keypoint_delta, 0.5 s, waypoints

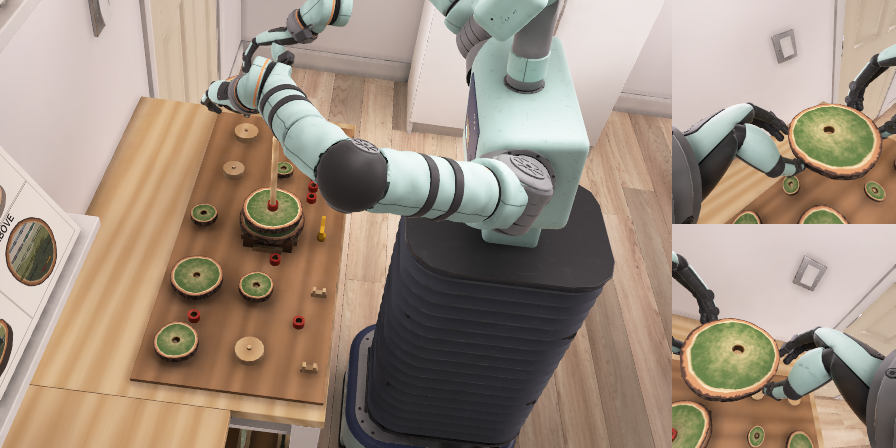R -65 788 1135, -17 94 -29, -87 0 50, 39, tips 12 14 105, 20 65 106, 5 65 105. L -108 787 1028, 13 87 48, 96 1 -28, 39, tips 12 -13 104, 18 -65 106, 3 -65 105. Base. Camera 1083, 7 72 69, 99 -10 0

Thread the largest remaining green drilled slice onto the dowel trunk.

R512503458499500503504500494t505500500i500497499m500500500 L518503461487499507515501496t507496500i500504499 B500500500
